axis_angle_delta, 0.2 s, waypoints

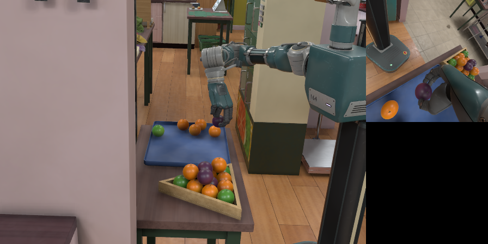R 364 -200 883, 2 -31 -95, -11 94 -31, 39, tips 15 19 124, 24 72 125, 6 73 125, -10 42 56, -22 41 52. Camera 973 1044 1419, -33 -87 -37, -94 34 3

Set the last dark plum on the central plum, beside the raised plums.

position: 2.1 5.1 0.6; rotation: 0.13 -0.24 -0.96 1.4; gripper: 2.5; thumb: 0.1 1.1 -0.1; index: -0.1 -0.7 -0.2; middle: 0.0 -0.4 -0.1; ring: 0.0 0.1 -0.1; little: 0.0 0.0 0.0
